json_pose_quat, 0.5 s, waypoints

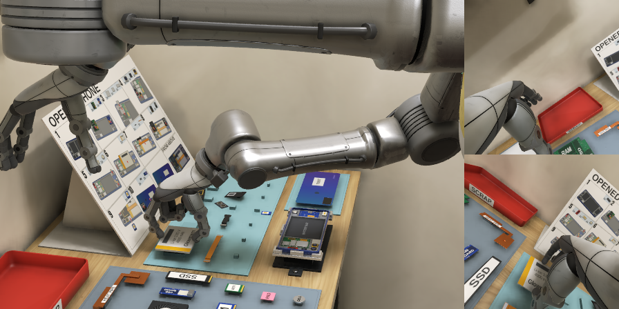R 595 -313 37, 1 0 -100, 100 -4 1, 33, tips 14 17 127, 17 86 129, 7 47 72, -11 44 64. L 673 -26 310, 0 0 -100, -100 0 0, 104, tips 9 10 133, 25 -112 135, 6 -113 135, -11 -113 131. Base. Camera 195 876 736, 22 -89 -39, -97 -23 -2
{"right": {"position": [0.595, -0.313, 0.037], "rotation": [0.005, 0.721, 0.692, 0.004], "gripper": 0.033, "thumb": [0.014, 0.017, 0.127], "index": [0.017, 0.086, 0.129], "middle": [0.007, 0.047, 0.072], "ring": [-0.011, 0.044, 0.064]}, "left": {"position": [0.673, -0.026, 0.310], "rotation": [0.000, 0.707, -0.707, -0.002], "gripper": 0.104, "thumb": [0.009, 0.010, 0.133], "index": [0.025, -0.112, 0.135], "middle": [0.006, -0.113, 0.135], "ring": [-0.011, -0.113, 0.131]}, "base": [0.000, 0.000, 0.000]}

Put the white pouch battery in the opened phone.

{"right": {"position": [0.589, -0.315, 0.043], "gripper": 0.019, "thumb": [0.014, 0.025, 0.125], "index": [0.017, 0.076, 0.127], "middle": [0.007, 0.049, 0.067], "ring": [-0.011, 0.046, 0.060]}}
